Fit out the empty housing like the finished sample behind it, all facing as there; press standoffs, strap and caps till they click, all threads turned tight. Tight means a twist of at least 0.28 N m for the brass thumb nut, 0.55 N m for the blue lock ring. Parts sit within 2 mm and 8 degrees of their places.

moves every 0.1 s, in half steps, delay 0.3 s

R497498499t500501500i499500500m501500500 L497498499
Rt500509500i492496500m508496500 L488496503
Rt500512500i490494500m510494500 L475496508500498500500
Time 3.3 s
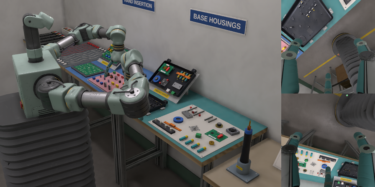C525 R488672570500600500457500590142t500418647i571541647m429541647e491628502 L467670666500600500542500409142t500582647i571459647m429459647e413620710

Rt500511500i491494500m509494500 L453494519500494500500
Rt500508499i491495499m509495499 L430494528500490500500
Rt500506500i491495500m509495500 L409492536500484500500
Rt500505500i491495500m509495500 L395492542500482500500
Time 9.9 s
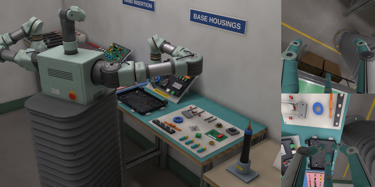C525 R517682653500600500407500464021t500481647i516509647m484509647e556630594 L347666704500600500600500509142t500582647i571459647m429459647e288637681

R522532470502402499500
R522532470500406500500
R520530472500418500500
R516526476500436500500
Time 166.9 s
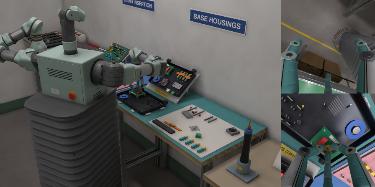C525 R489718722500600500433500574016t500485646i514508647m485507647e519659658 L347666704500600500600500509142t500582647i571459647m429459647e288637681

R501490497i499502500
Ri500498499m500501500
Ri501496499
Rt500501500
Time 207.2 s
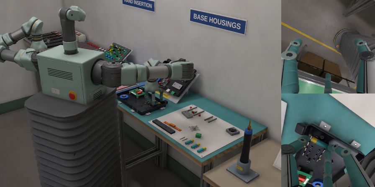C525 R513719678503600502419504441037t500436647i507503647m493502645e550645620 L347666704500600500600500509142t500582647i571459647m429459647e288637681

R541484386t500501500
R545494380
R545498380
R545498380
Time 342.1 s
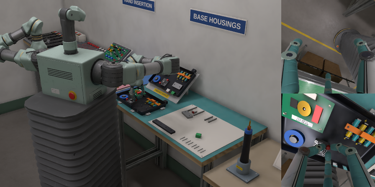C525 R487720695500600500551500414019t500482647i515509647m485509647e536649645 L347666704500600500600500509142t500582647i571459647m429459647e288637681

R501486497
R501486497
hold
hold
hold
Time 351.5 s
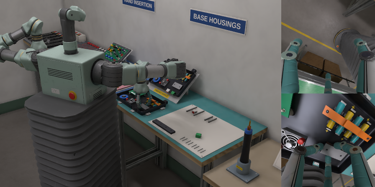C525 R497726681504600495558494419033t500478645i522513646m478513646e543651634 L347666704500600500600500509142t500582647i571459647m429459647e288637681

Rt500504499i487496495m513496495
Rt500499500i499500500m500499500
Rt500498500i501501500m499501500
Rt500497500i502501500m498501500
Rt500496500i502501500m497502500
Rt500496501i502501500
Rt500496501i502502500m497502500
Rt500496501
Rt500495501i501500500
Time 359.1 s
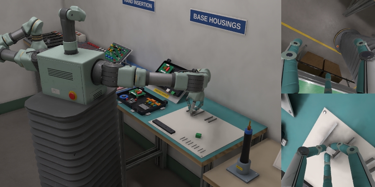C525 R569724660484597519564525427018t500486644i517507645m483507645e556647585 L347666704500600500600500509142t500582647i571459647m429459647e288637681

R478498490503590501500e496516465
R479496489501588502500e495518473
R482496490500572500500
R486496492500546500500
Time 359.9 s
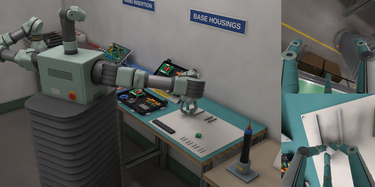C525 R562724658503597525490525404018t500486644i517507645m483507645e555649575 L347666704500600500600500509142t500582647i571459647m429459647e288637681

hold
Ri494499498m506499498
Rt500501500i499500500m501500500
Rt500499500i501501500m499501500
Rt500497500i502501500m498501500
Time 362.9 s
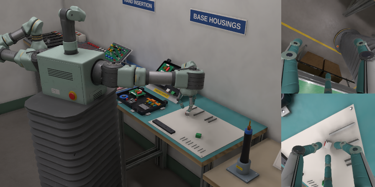C525 R562718656500600502597500477038t500473646i523513647m476513646e556644586 L347666704500600500600500509142t500582647i571459647m429459647e288637681

hold
R501500497498504501500
R503502498498508501500
R503510498
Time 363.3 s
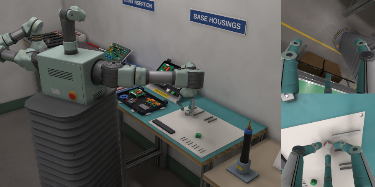C525 R562720656500600500600500491038t500473646i523513647m476513646e556644587 L347666704500600500600500509142t500582647i571459647m429459647e288637681

R502518499
R499524498
R499524498
R499516498
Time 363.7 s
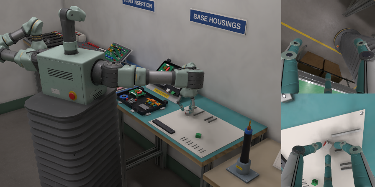C525 R563721656500600499599500488038t500473646i523513647m476513646e556645588 L347666704500600500600500509142t500582647i571459647m429459647e288637681

Re500496504
hold
hold
hold
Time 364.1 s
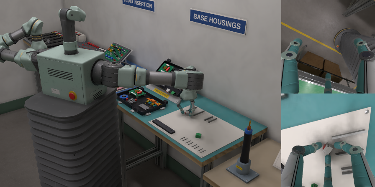C525 R563726656500600499599500488038t500473646i523513647m476513646e556646589 L347666704500600500600500509142t500582647i571459647m429459647e288637681

Rt500504500i496498500m503499500
Ri495498500m504498500
Rt500504500i495498500
Rt500504500i495497500m504498500
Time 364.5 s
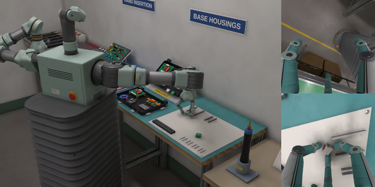C525 R563725656500600500599500488035t500475646i522512647m477513646e556645589 L347666704500600500600500509142t500582647i571459647m429459647e288638681

Rt500504500i495497500m504498500
Rt500499500i499499500m501500500
Rt500503498i495497497m504498498
Rt500506497i491495495m508495496
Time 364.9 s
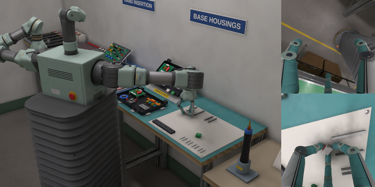C525 R563725656500600500599500488028t500478647i518510647m480511647e556645589 L347666704500600500600500509142t500582647i571459647m429459647e288638681

R499496498t500509497i489494494m511494495
R499486498
R497472499t500508497
R491454501500496500500
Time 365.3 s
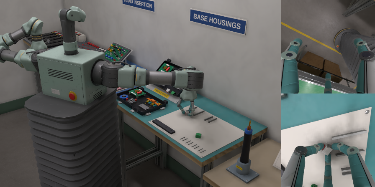C525 R563725656500600500599500488026t500479646i517510646m481511646e556645589 L347666704500600500600500509142t500582647i571459647m429459647e288638681

R479440503500492500500
R448442510500484500500
R415454518500478500500
R389474525500472500500
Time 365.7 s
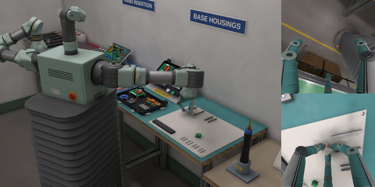C525 R561718656500600500600500490025t500479646i516510646m481511646e557642588 L347666704500600500600500509142t500582647i571459647m429459647e288638681

R379488528500468500500
R375496529500466500500
R377498528500464500500
R376498526499464503500
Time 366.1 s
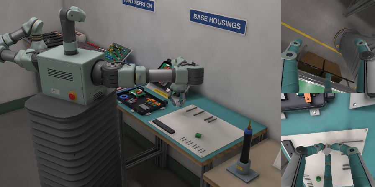C525 R543713661500600500600500507025t500479646i516510646m481511646e557640593 L347666704500600500600500509142t500582647i571459647m429459647e288638681

R376498526499462503500
R377498528501464502500
R377498528500464500500
R377500528500468500500
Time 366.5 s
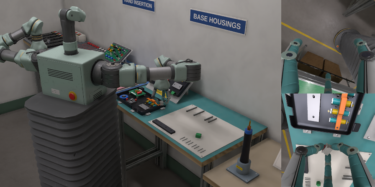C525 R517713667500600499594500533025t500479646i516510646m481511646e555641606 L347666704500600500600500509142t500582647i571459647m429459647e288638681

R380500525500470500500
R392508523501474502500
R411518519501480502500
R443528511501488502500
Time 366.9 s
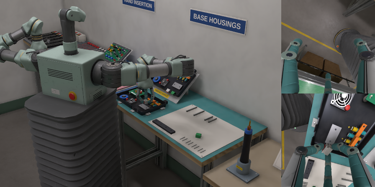C525 R497713672501600499587500550025t500479646i516510646m481511646e548642626 L347666704500600500600500509142t500582647i571459647m429459647e288638681

R473530505500492500500
R493520500
Ri491494496m511494495
hold
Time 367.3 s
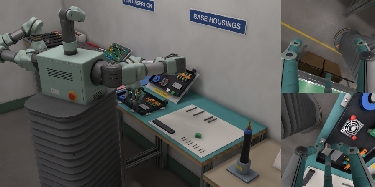C525 R484717675501600500581500558025t500479646i516510646m481511646e542646637 L347666704500600500600500509142t500582647i571459647m429459647e288638681

hold
hold
hold
R503498498
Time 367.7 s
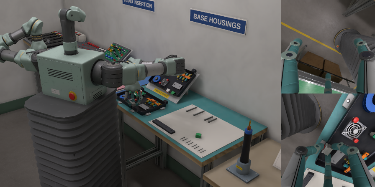C525 R484719675501600500581500559025t500479646i517510646m481511646e542647637 L347666704500600500600500509142t500582647i571459647m429459647e288638681

hold
hold
hold
R501500497498496501500
R501500497497492502500
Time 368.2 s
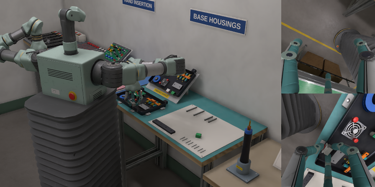C525 R484719675501600500581500559025t500479646i517510646m481511646e542647637 L347666704500600500600500509142t500582647i571459647m429459647e288638681

R501502497497492502500
hold
R501504497
R501506497
R501506497
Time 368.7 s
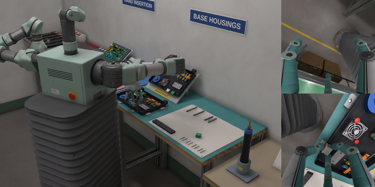C525 R484719675500600498578502562025t500479646i517510646m481511646e542647637 L347666704500600500600500509142t500582647i571459647m429459647e288638681

hold
hold
hold
R501502497
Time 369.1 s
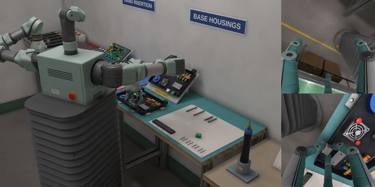C525 R484720675500600498578502562025t500479646i517510646m481511646e542648637 L347666704500600500600500509142t500582647i571459647m429459647e288638681

R501508497
R501514497
R501516497
R501514497
R501512497
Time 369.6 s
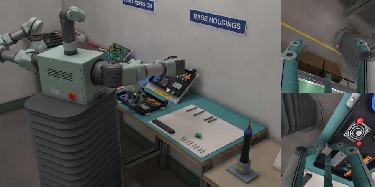C525 R484722675500600498578502562025t500479646i517510646m481511646e541649637 L347666704500600500600500509142t500582647i571459647m429459647e288638681

hold
R501502497
hold
hold
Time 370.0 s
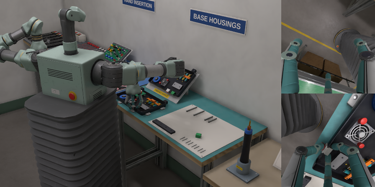C525 R484724675500600498578502562025t500479646i517510646m481511646e541650637 L347666704500600500600500509142t500582647i571459647m429459647e288638681

R501502497t500504498i496497498m505496497
Rt500500501i499500500m501500500
Rt500499500i501501500m499501500
Rt500497500i502501500m498501500
Rt500496499i503502500m497502500
hold
Ri504502500
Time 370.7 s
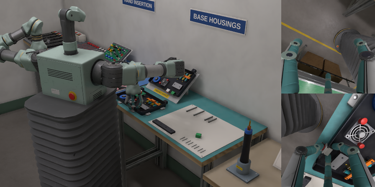C525 R484725675500600498578502562030t500477646i519511646m479512646e541650637 L347666704500600500600500509142t500582647i571459647m429459647e288638681

Rt500499501
R501492497
R501480497
R504464495500504500500
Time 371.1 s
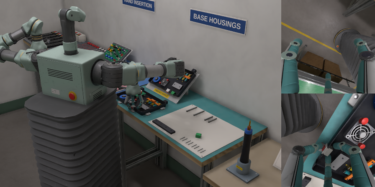C525 R484725675500600498578502562036t500474646i522513646m477513646e541650637 L347666704500600500600500509142t500582647i571459647m429459647e288638681

R508446490500514500500
R527442475500528500500
R553450449502544499500t500499500
R578470428500558500500
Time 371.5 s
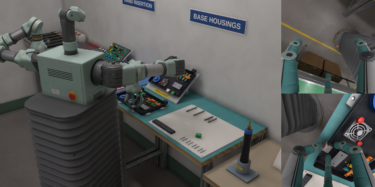C525 R485719674500600498580502560037t500474647i523513646m477513646e542647636 L347666704500600500600500509142t500582647i571459647m429459647e288638681

R589486416500568500500
R592496412500576500500
R592498412501582497500
R592498412501586497500
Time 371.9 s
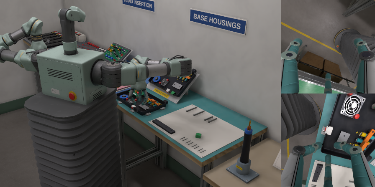C525 R497713663499600498596501529037t500473647i523513646m477513646e551644619 L347666704500600500600500509142t500582647i571459647m429459647e288638681

R592498412499588498500
R593498414499590498500
R591498415499592498500
R591498415501594497500
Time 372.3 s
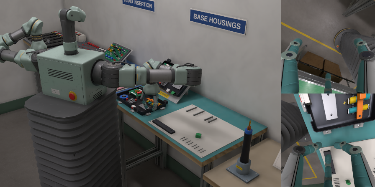C525 R514713647499600499597500475037t500473647i523513646m477513646e556645591 L347666704500600500600500509142t500582647i571459647m429459647e288638681

R590498413501594497500
R590498413502592499500
R591498415500590500500
R591498415500588500500
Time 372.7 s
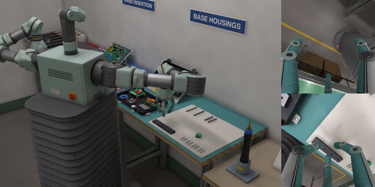C525 R532713631500600499565500424037t500473647i523513646m477513646e554643565 L347666704500600500600500509142t500582647i571459647m429459647e288638681

R593498414499586498500
R592498412501580497500
R590500413501574497500
R583506420500566500500
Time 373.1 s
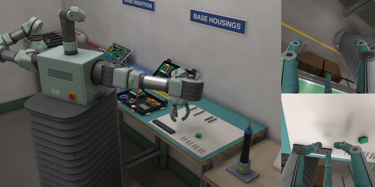C525 R551713613499600500506500400037t500473647i523513646m477513646e547639546 L347665704500600500600500509142t500582647i571459647m429459647e289638681

R573518431500554500500
R553530449500540500500
R529534471499524498500
R510528489499514498500
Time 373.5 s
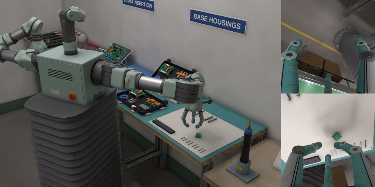C525 R566715599499600500466500406037t500473647i523513646m477513646e541636537 L347665704500600500600500509142t500582647i571459647m429459647e289638681

hold
hold
hold
hold
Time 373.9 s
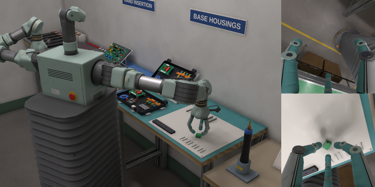C525 R569720597500600500458500409037t500473647i523513646m477513646e541636537 L347665704500600500600500509142t500582647i571459647m429459647e289638681

hold
hold
R497498499
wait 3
R497508499502498499500
R495518499
R495526499501498502500
R497524499501498502500
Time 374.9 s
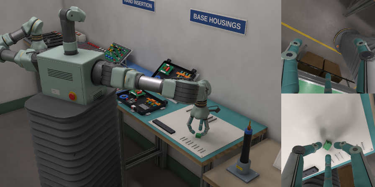C525 R569720597500600500458500409037t500473647i523513646m477513646e541636537 L347665704500600500600500509142t500582647i571459647m429459647e289638681

R500516500
hold
hold
hold
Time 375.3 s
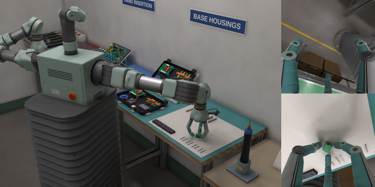C525 R568725597500600500459500409037t500473647i523513646m477513646e542637538 L347665704500600500600500509142t500582647i571459647m429459647e289638681

Rt500504500i497498500m503498500
Rt500505500i496498500
Rt500505500i496498500m504498500
Rt500505500i496498500m504498500
Rt500505500i496498500m504498500
